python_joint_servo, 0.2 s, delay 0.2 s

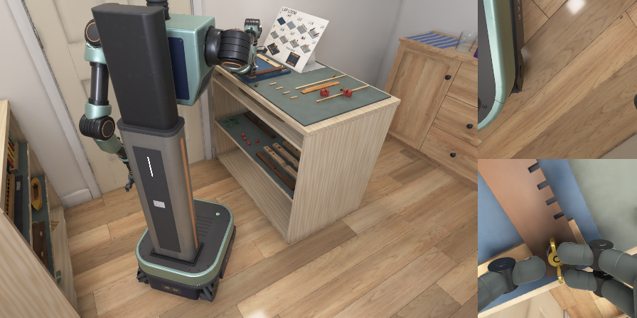R joints 56 -8 52 -4 -109 165, 658 -162 851, 0 0 -100, -94 -35 0, 11, tips 0 -18 129, 12 8 130, -12 12 131. L joints -32 4 66 0 -35 -89, 80 286 368, 0 6 -100, 3 100 6, 126, tips 0 75 145, 12 -74 147, -12 -74 147. Torso joints 618. Base. Camera -848 -499 1480, 76 20 -62, 26 -97 0
right.servo_j([0.979, -0.139, 0.912, -0.078, -1.896, 2.876])
right.gripper.move(0.011)
right.move_thumb(0.000, -0.018, 0.129)
right.move_index(0.012, 0.008, 0.130)
right.move_middle(-0.012, 0.012, 0.131)
left.servo_j([-0.555, 0.072, 1.154, 0.001, -0.603, -1.561])
left.gripper.move(0.126)
left.move_thumb(0.000, 0.075, 0.145)
left.move_index(0.012, -0.074, 0.147)
left.move_middle(-0.012, -0.074, 0.147)
torso.move(0.618)
base.move(0.000, 0.000, 0.000)

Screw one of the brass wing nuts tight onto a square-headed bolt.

right.servo_j([0.996, -0.138, 0.924, -0.077, -1.924, 2.193])
right.gripper.move(0.023)
right.move_thumb(0.000, -0.021, 0.130)
right.move_index(0.012, 0.019, 0.131)
right.move_middle(-0.012, 0.019, 0.130)
